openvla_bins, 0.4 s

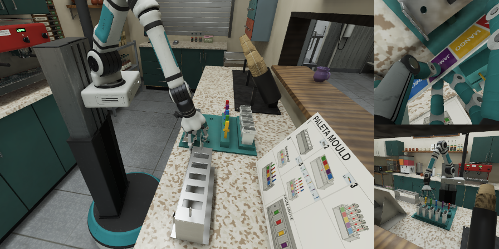R 60 66 821, 34 74 58, 93 -19 -31, 1, tips 0 -4 141, 89 -29 145, 6 9 145, -5 9 145, -89 -29 145. Base. Camera 561, 0 -84 -54

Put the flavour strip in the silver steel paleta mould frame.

128 119 122 128 128 128 0 128 127 129 128 128 128 127 128 127 129 127 127 128 128 128 128 128 128
